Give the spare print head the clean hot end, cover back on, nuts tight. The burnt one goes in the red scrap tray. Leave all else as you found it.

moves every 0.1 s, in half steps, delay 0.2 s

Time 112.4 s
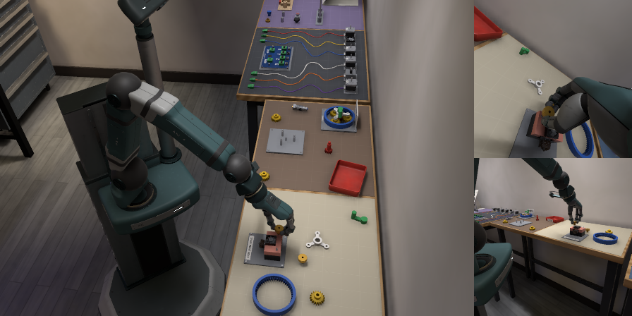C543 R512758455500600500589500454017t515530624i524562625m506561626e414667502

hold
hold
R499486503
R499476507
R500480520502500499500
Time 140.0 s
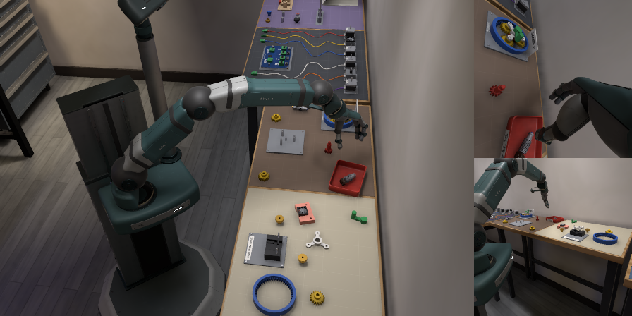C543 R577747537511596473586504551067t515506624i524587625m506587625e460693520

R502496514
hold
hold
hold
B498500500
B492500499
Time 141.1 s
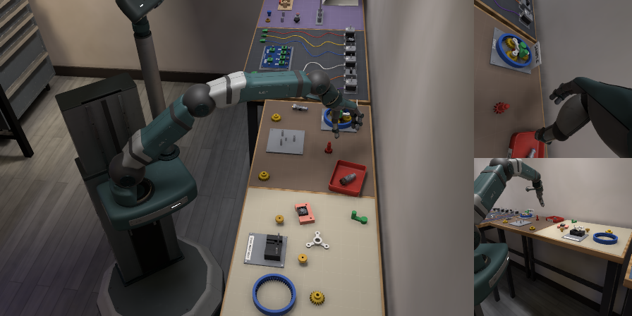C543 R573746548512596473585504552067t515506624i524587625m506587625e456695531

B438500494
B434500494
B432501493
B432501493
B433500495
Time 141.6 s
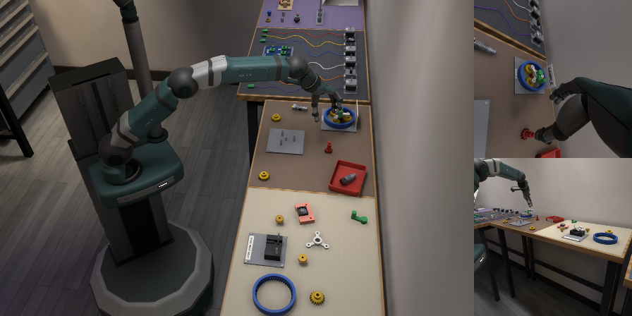C543 R559746573511596473586504551067t515506624i524587625m506587625e441695559

B436500497
B440500495
B447500494
B455500495
B464500496
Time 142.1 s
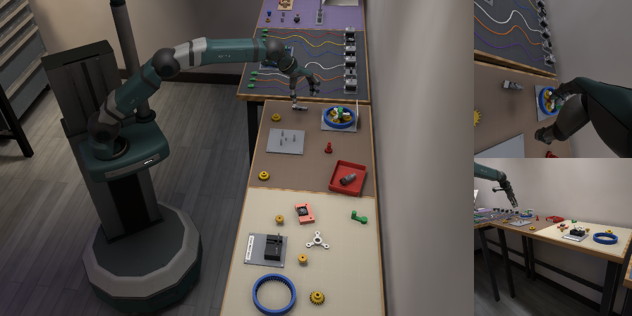C543 R543746601511596473587504549067t515506624i524587625m506587625e426695587

B474500498
B485500499
hold
hold
hold
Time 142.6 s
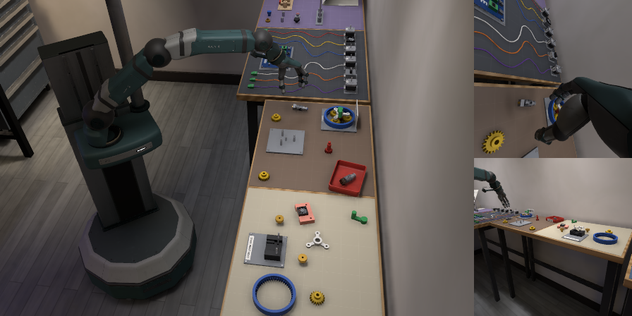C543 R538746611510596473588504548067t515506624i524587625m506587625e421695597

hold
R503502501504506500500 B500500500
R507504501510514502500
R513510502518526504500
R515514503525536505500
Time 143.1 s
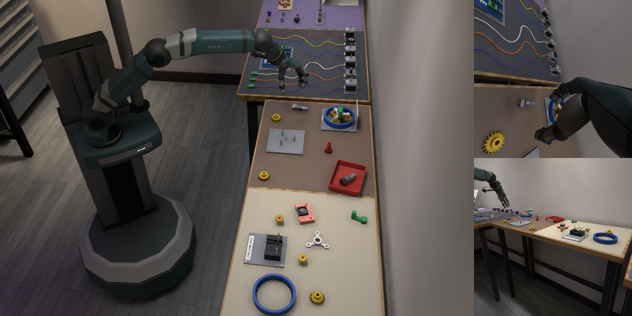C543 R538746610509596475589503545067t515506624i524587625m506587625e421696597

R521518505532546506500
R523520506538554507500
R525524505539556506500
R522530504539554505500
R518540504532546506500
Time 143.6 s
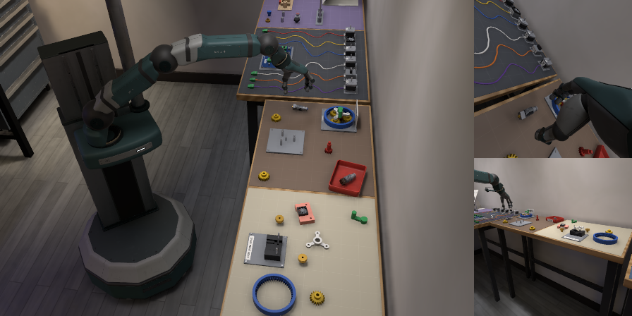C543 R543751613499600501600501509067t515506624i524587625m506587625e427703597

R513550502524534503500
R507542501513518502500
R500526500504506500500
R500514500
R500508500
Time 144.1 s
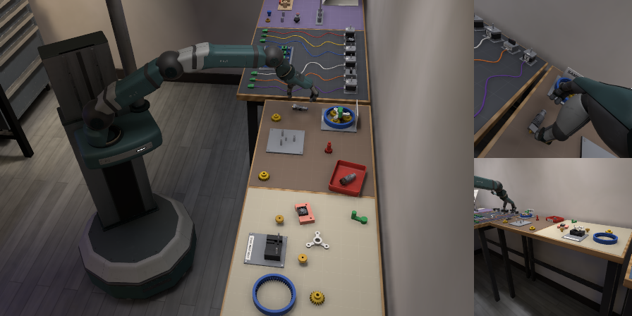C543 R546761614499597523597506478067t515506624i524587625m506587625e430707596

R500504500500500500500
R500502500
R498502501
hold
hold
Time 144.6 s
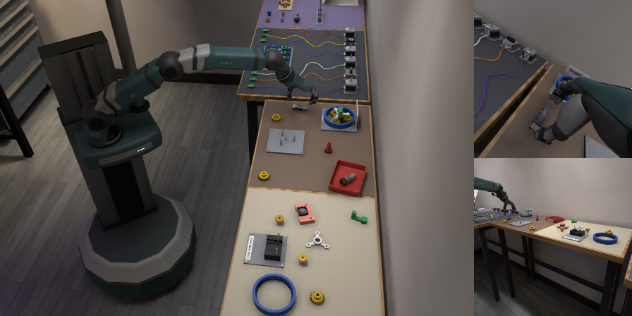C543 R547763614499597524597506478067t515506624i524587625m506587625e430707596

hold
R500510500t500496500i500504500m500504500
R500522500
R498532501t500497500
R498534501
R498528501
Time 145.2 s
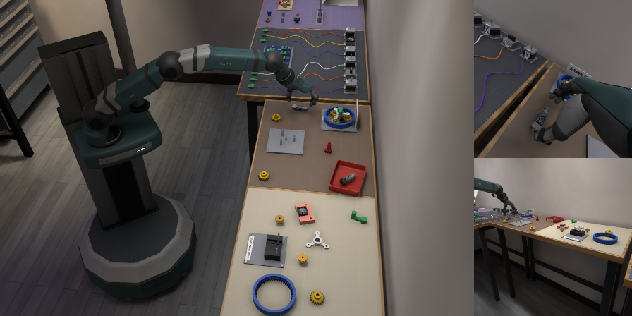C543 R547766614499597523597506478073t515503624i524591625m506591625e430707597

R498522501
R498514501
R500508500
R500504500
R500502500
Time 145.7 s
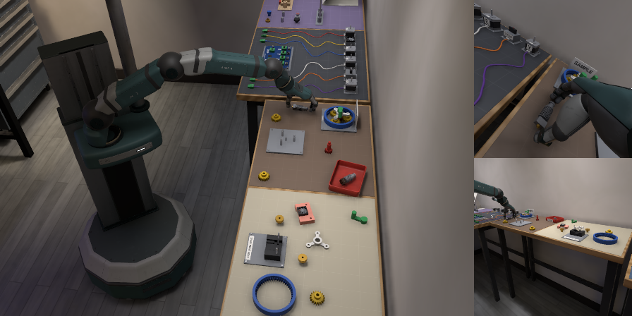C543 R546773615499597524597506478074t515503624i524591625m506591625e430708597

hold
R500502500
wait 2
Rt500505500i500495500m500495500
hold
Rt500505500i500495500m500495500
Rt500505500i500495500m500495500
Rt500504500i500495500m500495500
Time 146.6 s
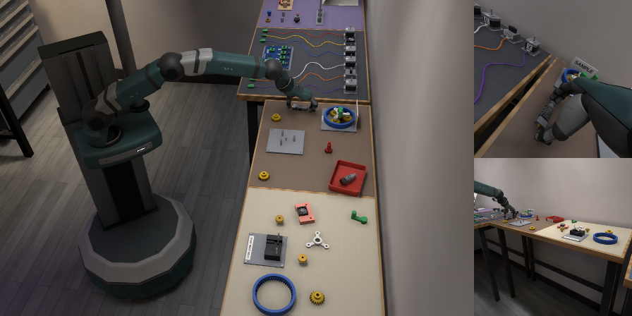C543 R546773615500597524597506478066t515506624i524587625m506588625e430708597

Rt500504500i500495500m500495500
Rt500504500i500495500m500495500
Rt500499500i500499500m500495500
Rt500499500m500495500
Rm500495500
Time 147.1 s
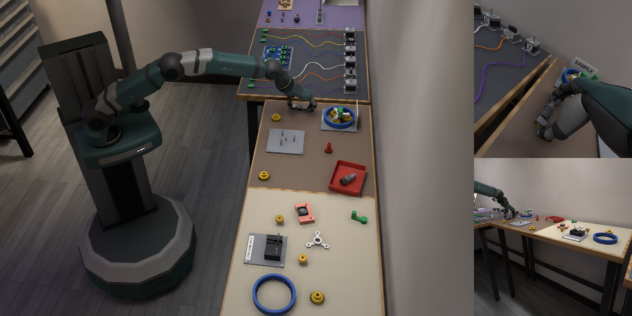C543 R546773615500597524597506478056t515510624i524582625m507581625e430708597

Rt500504500i500498500m499500500
Rt501509500i499496500m500499500
R498492501
R500480500m500498500
R500460500i500496500
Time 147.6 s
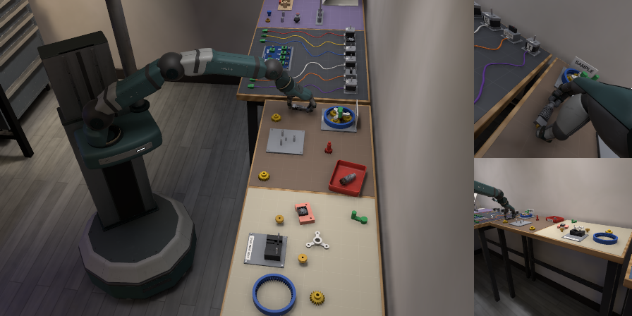C543 R546773615499597524597506478054t515511624i524581625m506579625e430708597

R500440500t500507499m500497499
R496426497
R491426496
R481430490
R468438483500502500500
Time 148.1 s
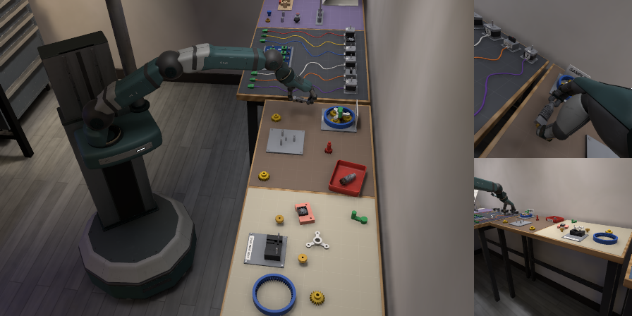C543 R546759614499597524597506478054t515511624i524581626m506579625e428705596

R465452480
R473470483
R485486488
R492492493501502502500
R494494497
